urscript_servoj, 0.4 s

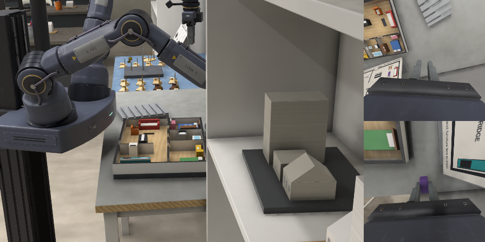R joints -15 69 -19 61 -8 53 82, 625 -141 76, 3 -6 -100, 94 35 1, 19. L joints 42 8 22 91 -23 75 -16, 387 431 335, 0 0 -100, 0 100 0, 16. Torso joints 591. Base. Camera 867 -1549 709, -24 91 -33, 97 25 -2
servoj([-0.2562, 1.2048, -0.3289, 1.0564, -0.1311, 0.9227, 1.4237]) # right
rq_move(211) # right
servoj([0.7407, 0.1483, 0.3808, 1.5963, -0.3951, 1.3003, -0.2796]) # left
rq_move(218) # left
set_torso([0.591])
set_base([0.000, 0.000, 0.0000])

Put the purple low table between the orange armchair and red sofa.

servoj([-0.3439, 1.0919, -0.3413, 1.2421, -0.1394, 0.8854, 1.4608]) # right
rq_move(255) # right
